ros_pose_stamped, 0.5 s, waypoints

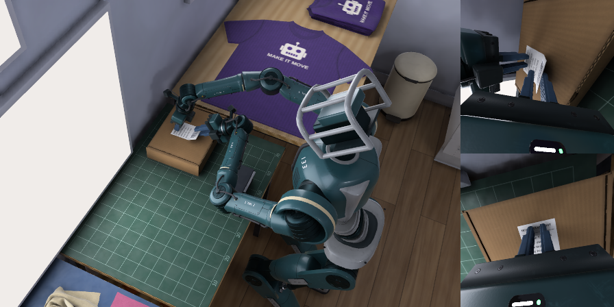R 660 -83 80, 22 0 -97, 7 -100 1, 13. L 571 -91 94, 82 7 -57, -56 -4 -82, 14. Base. Camera -16 1007 1579, 23 -56 -79, -89 -45 6
right_pose: {position: {x: 0.6600, y: -0.0827, z: 0.0804}, orientation: {x: 0.993, y: 0.036, z: 0.113, w: 0.002}}
right_gripper: {position: 0.0133}
left_pose: {position: {x: 0.5705, y: -0.0910, z: 0.0935}, orientation: {x: -0.650, y: 0.600, z: -0.313, w: 0.345}}
left_gripper: {position: 0.0142}
base: {forward: 0.0000, left: 0.0000, turn_left: 0.000}

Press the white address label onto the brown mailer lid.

right_pose: {position: {x: 0.6601, y: -0.0827, z: 0.0776}, orientation: {x: 0.993, y: 0.037, z: 0.112, w: 0.003}}
right_gripper: {position: 0.0134}
left_pose: {position: {x: 0.5465, y: -0.0933, z: 0.1020}, orientation: {x: -0.650, y: 0.601, z: -0.313, w: 0.343}}
left_gripper: {position: 0.0212}
